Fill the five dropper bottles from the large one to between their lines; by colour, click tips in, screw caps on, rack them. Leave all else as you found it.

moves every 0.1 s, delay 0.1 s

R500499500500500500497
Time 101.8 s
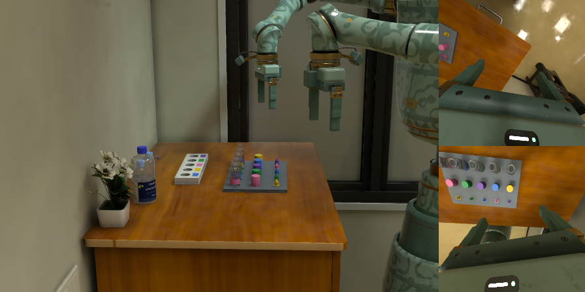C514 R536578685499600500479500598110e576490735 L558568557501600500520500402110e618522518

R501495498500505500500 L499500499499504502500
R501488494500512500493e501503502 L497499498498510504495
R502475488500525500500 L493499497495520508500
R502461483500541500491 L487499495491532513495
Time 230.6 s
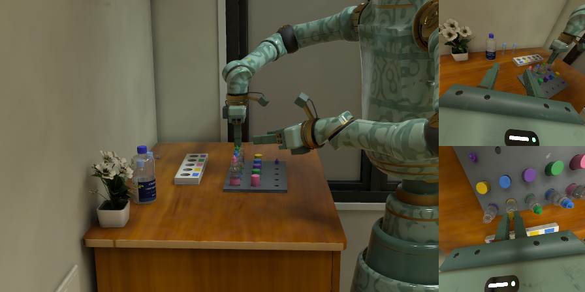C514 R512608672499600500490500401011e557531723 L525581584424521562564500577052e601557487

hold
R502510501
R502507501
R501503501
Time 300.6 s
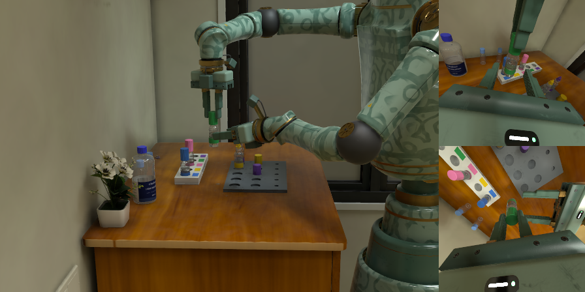C514 R494577634500600500589500455023e537515692 L500589631425521562564500577052e572572531

hold
hold
hold
hold
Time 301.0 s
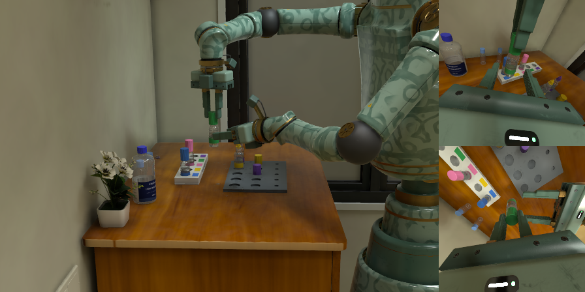C514 R494577634500600500589500454023e537515692 L500590631425521562564500577052e572572531

hold
hold
L497500503
L492501507
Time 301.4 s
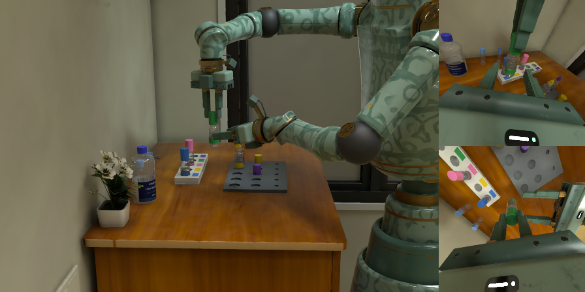C514 R494577634500600500589500454023e537515692 L500590631425521562564500577052e571571531

L487502511
L485503512
L487503510
L491502507
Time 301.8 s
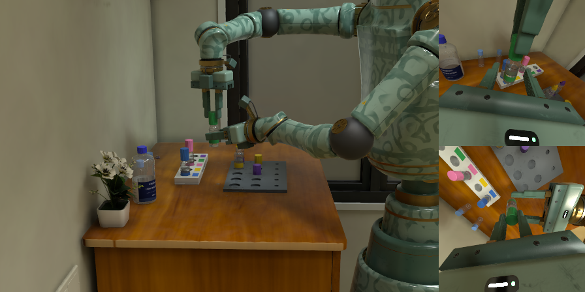C514 R494577634500600500589500454023e537515692 L494591636425521562564500577052e569571538

L496501504
hold
hold
L500499499500500500469
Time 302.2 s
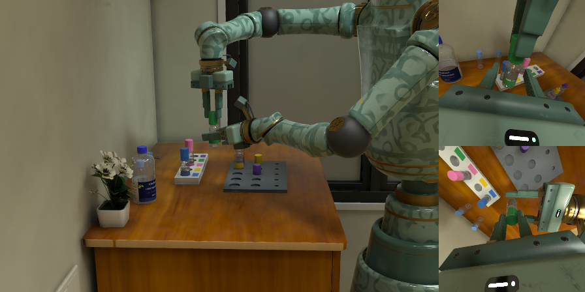C514 R494577634500600500589500454023e537515692 L493591637425521562564500577052e568570539

hold
hold
hold
R500499500500503499500
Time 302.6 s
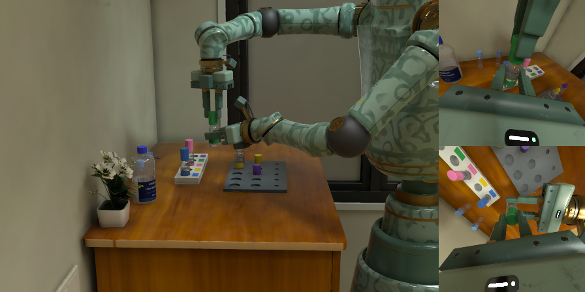C514 R494577634500600500589500454023e537515692 L493591637425521562564500577027e568570539

R500499500500522500500 L501500500500500500491
R501500500501543500500
R501499500500552500500
R501499500500554500500e501512501
